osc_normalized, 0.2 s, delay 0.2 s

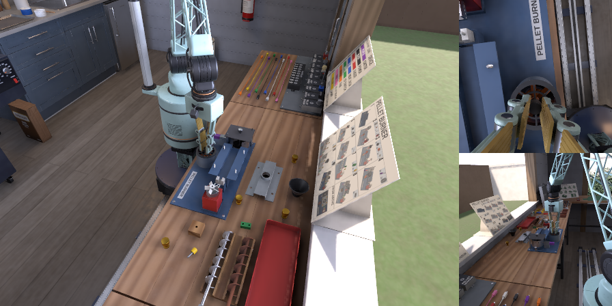R -519 -361 94, 0 0 -100, 26 96 0, 18. Base. Camera -1314 -692 823, 72 21 -66, 30 -95 3

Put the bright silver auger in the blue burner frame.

[0.000, 0.000, 0.000, 0.000, 0.000, 0.000, 0.45, 0.000, 0.000, 0.000]
